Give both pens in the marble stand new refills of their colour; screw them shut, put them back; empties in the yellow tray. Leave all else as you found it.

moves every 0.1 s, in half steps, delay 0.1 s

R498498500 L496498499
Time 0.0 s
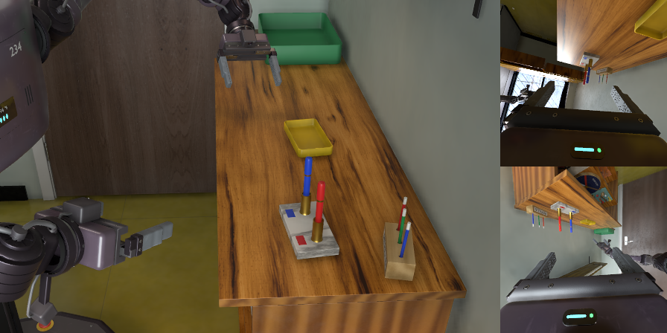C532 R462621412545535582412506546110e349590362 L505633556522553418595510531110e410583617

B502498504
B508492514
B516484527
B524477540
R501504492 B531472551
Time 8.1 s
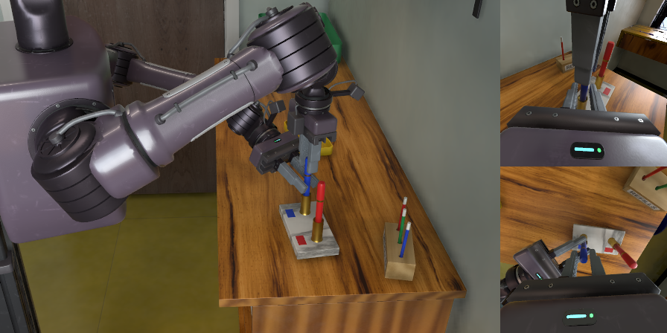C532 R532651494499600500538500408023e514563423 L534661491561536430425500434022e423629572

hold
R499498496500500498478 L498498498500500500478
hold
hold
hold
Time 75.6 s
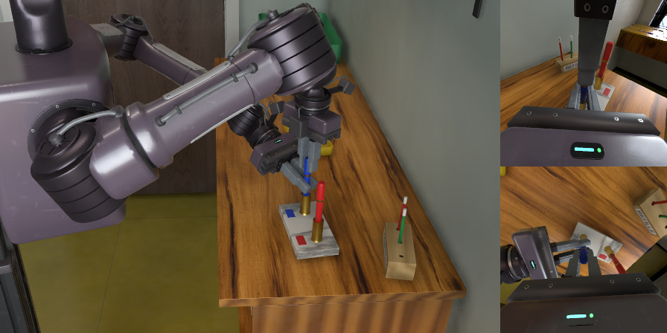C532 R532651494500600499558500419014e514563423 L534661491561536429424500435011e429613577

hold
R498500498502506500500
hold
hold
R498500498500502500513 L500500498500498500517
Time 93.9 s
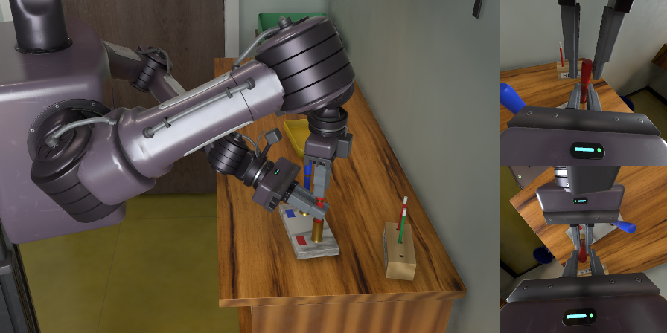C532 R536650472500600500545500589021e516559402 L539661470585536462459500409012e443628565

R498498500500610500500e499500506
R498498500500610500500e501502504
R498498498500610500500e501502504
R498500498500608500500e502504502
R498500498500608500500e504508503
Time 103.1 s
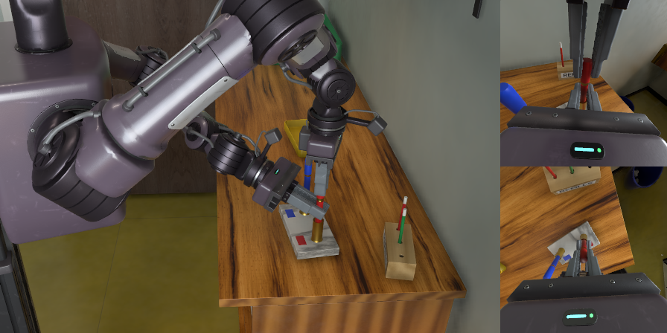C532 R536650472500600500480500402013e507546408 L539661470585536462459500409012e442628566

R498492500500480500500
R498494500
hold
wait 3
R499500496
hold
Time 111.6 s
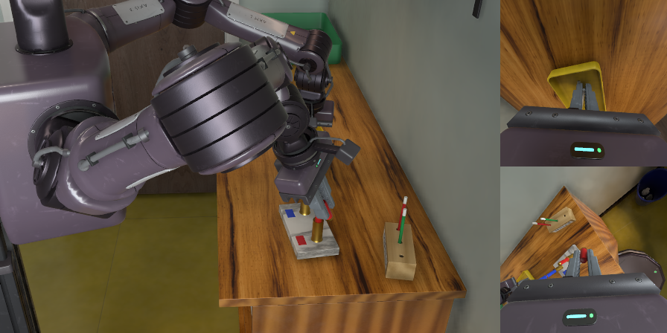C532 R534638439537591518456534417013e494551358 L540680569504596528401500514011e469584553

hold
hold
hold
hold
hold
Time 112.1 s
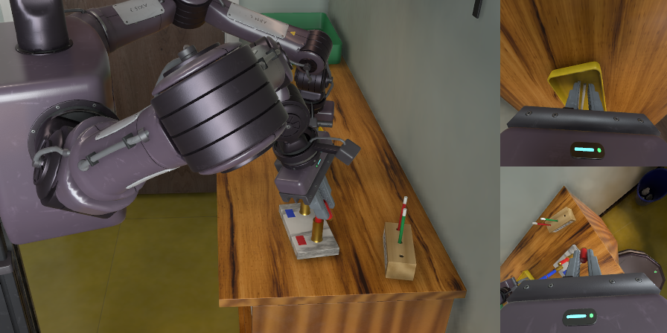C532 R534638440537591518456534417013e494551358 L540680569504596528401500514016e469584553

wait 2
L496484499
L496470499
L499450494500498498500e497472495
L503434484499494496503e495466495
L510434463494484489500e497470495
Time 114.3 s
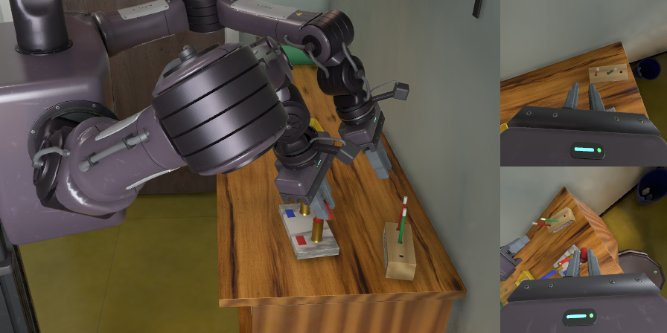C532 R534638439537591518456534417013e494551358 L570646478548587492473506404019e481583533

L514500466487486494500
L506506487494496497500
L502508498
L500506502500500500500
hold
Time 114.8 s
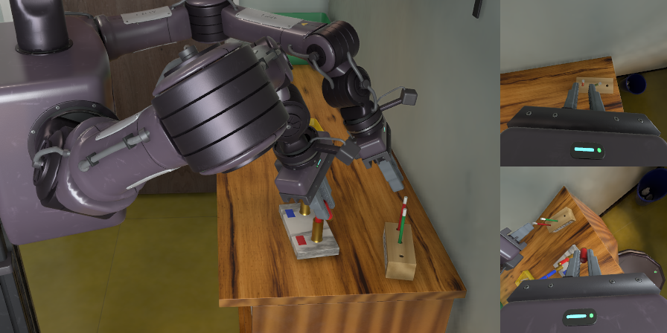C532 R534638439537591518456534417013e494551358 L572648474551585490480500402019e482585530

hold
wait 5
L497498504
hold
hold
hold
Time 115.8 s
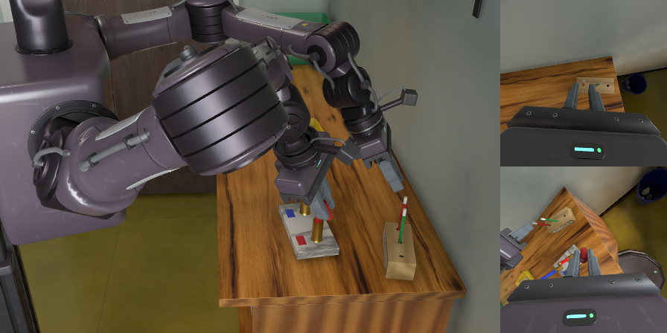C532 R534638439537591518456534417013e494551358 L572648474551586490480501402019e482585530

L500508500
L506518499498500500500
L511528498
L512530498
L511524498
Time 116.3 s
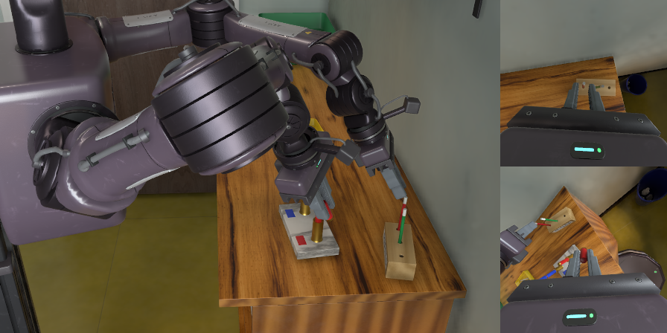C532 R534638439537591518456534417013e494551358 L575653473551586489480500402019e483588529

L506514499
L502506500
L498500502
hold
L496498501500500500488
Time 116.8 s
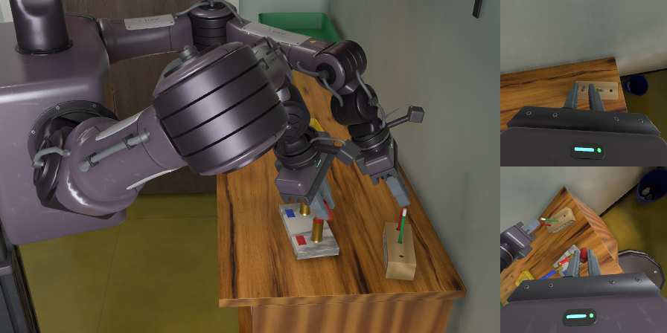C532 R534638439537591518456534417013e494551358 L576656473551585489480500402019e483590527

hold
hold
hold
L498498502
L498498502500500500497
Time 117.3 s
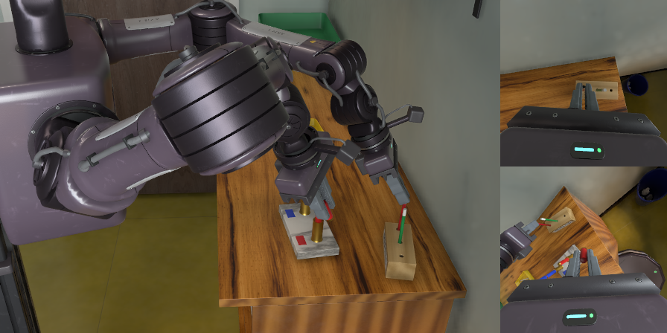C532 R534638439537591518456534417013e494551358 L576656473551586490480500402005e483590527

hold
hold
L498498502500500498508
hold
hold
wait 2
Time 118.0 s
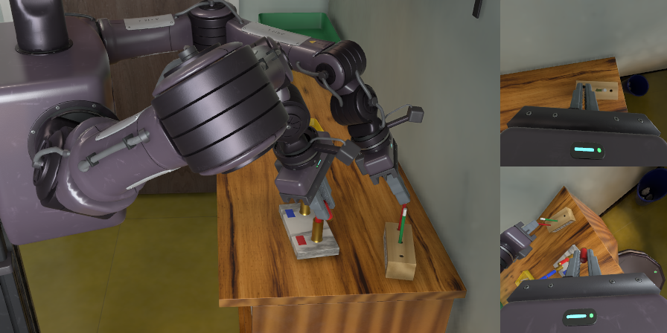C532 R534638439537591518456534417013e494551358 L576656473551585490480500402004e483590527

hold
hold
hold
L496486499
L496470499
L496446501
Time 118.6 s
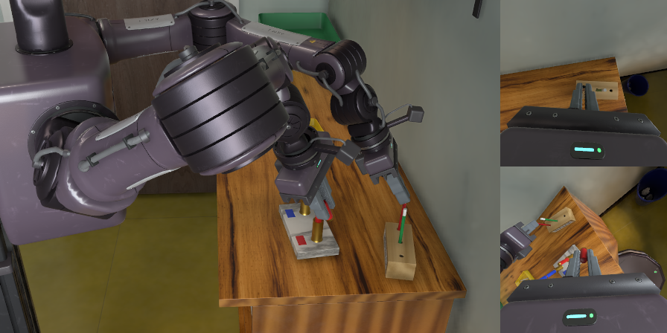C532 R534638439537591518456534417013e494551358 L576654473551585490480500402005e483589527

L494426501
L486414502498502500500e494456501
L470412499498504500500
L445416499498508498500
L424426496496512497500
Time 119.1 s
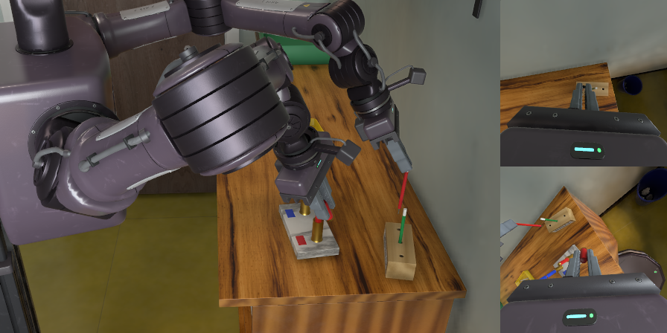C532 R534638439537591518456534417013e494551358 L573635473551585488479499402005e481580529

L405438497498516500500e466472557
L393452497500518500500e456458558
L391468495500516500500e449448552
L397484495502514502500e451450543
L419498497502512502500e465468529
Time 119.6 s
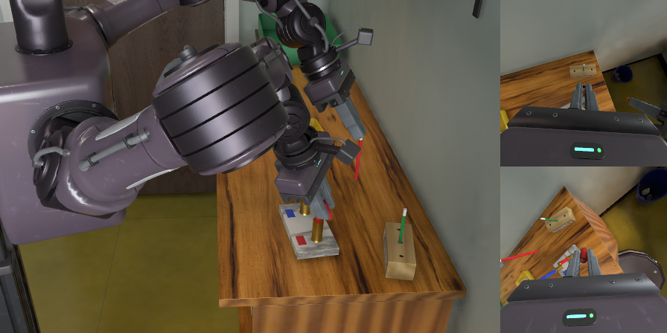C532 R534638439537591518456534417013e494551358 L546620472551584480464499407005e468566547

L448508498502508502500
L474516500
L492516501500502502500
L496516499
L496514499
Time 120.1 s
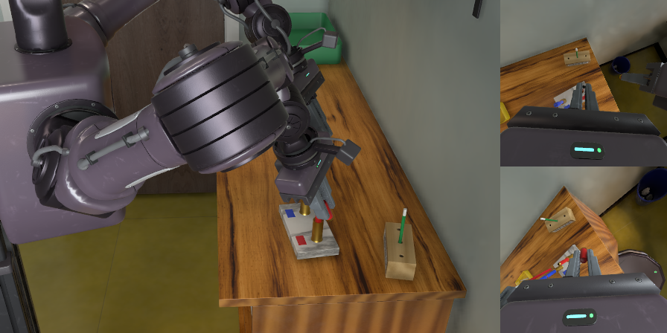C532 R534638439537591518456534417013e495551358 L536622471548585478459500409005e465566550

L496508501
L498504502
hold
hold
hold
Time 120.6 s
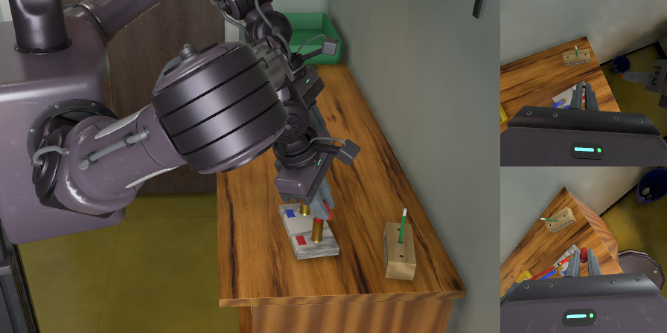C532 R534638439537591518456534417013e495551358 L536625471548585478459499409005e466567550

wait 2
L496502501500500498500
L495506503
L495510503500500498500
L496516501500500498500
L496520501500500498500
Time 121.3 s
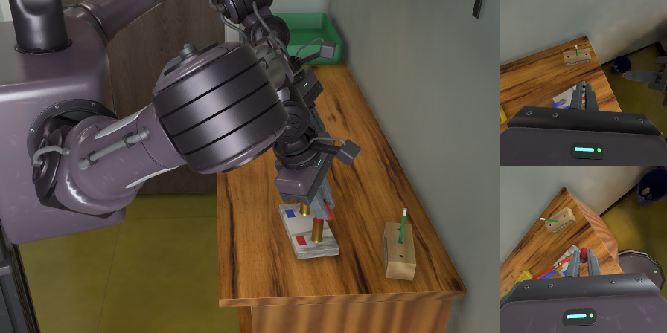C532 R534638439537591518456534417013e495551358 L536627471549584478459500409005e466568551

L496522501
L498528502
L498534502
L498544502e506518501
L498554502e506522503
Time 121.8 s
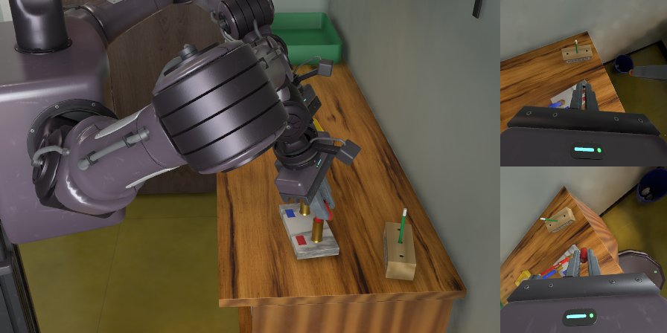C532 R534638439537591518456534417013e495551358 L536635471550584478459501409005e467572551

L498558502
L496554501
L496544501
L496532501
L498520500
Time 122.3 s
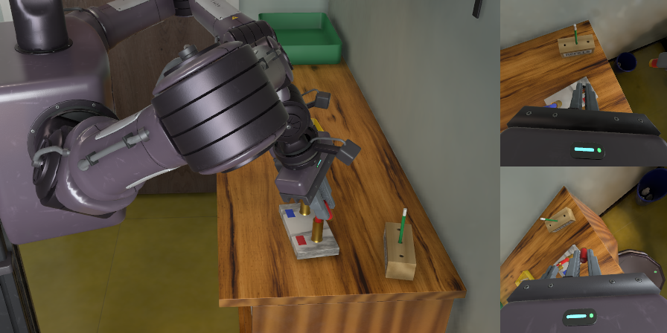C532 R534638439537591518456534417013e495551358 L536649472550584478459501409005e469579552

L498512500500500500517
L498504502
hold
hold
hold
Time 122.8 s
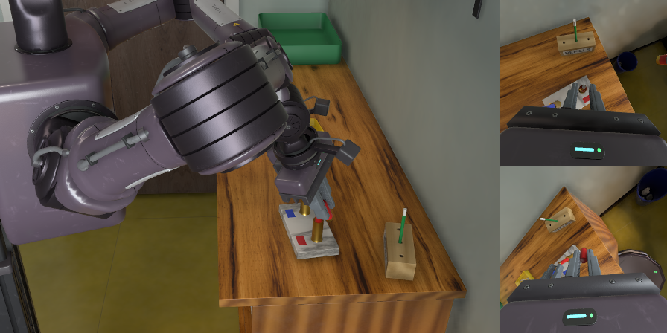C532 R534638439537591518456534417013e495551358 L536652472550584478459501409022e469581552

hold
hold
hold
hold
hold
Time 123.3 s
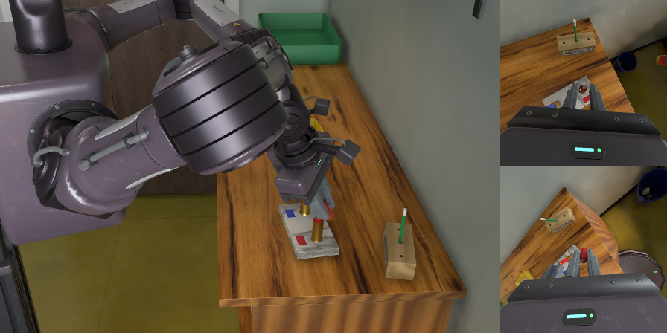C532 R534638439537591518456534417013e495551358 L536652472550584478459501409022e469581552

hold
R499496518495496505500e519498523 L496500501497500491506
R500494540490490513500e538494553 L493504503492500485500
R503492571482482521500e554490590 L491510507488500474500
R504488598479476529500e554482626 L487512508484500463500e455542553
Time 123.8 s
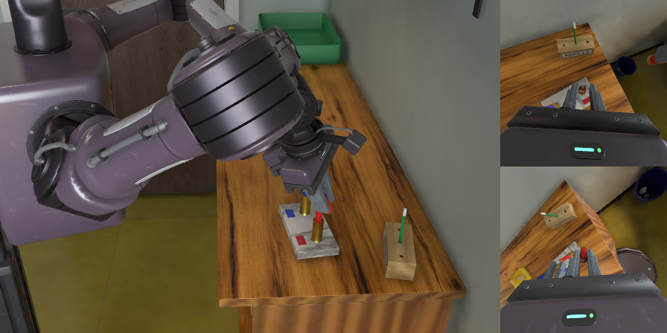C532 R535637447527595513460524412013e502550369 L535653472559577474459501409022e465584557

R501490606479474531500 L483512507480502458500e442552559
R500492599481472529500 L481508505478502458500e433570560
R498506573488478522500 L481508503480500460500e431588548
R499522544493488515500 L483508503484500463500e436594532
R500528522496494510500 L487506504487500467500e451578516
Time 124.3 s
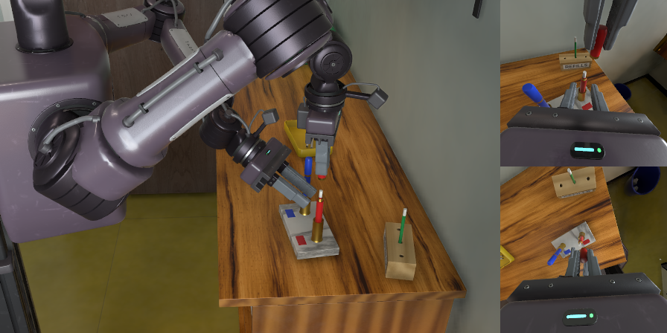C532 R535638471501600501476501403013e509548401 L531656474581545463459499409028e448604571

R501530506 L491504503490500474500e473548506
R500526498 L496500501493500483500
R500514498 L498498500
R500506498
hold
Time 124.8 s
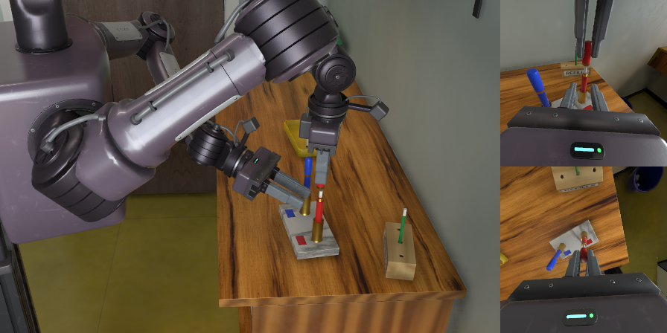C532 R536644472499600500477500403013e511550403 L530657475586532461459500409028e444611572

L498500498500500498500
hold
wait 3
L498498498
L499498496
L499500494
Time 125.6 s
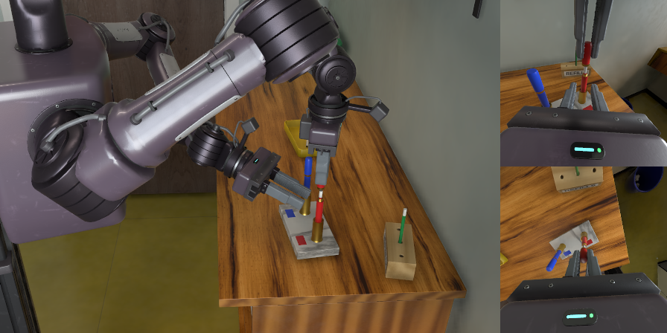C532 R536644472500600500477500403013e511550403 L530657475587531461459500409028e444611571

L499500496
hold
hold
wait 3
R498504498 L503504496500500502497
R499508496 L509510495501500504497
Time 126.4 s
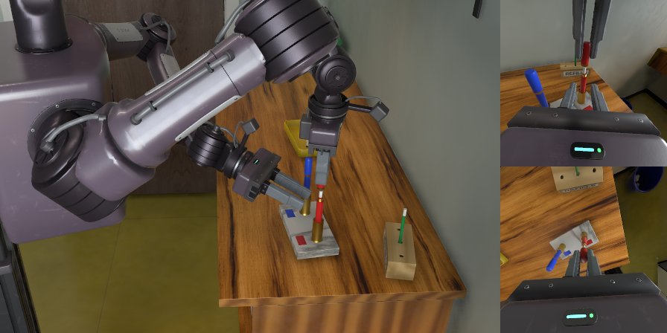C532 R536644472500600500477500403013e511550403 L530657474587532461459500409028e445611571

R499514496498500500500 L515516492503500505500
R499520496 L522518489503500507497
R498520498 L527514486
R498518498 L529506486
R498512498 L522500487
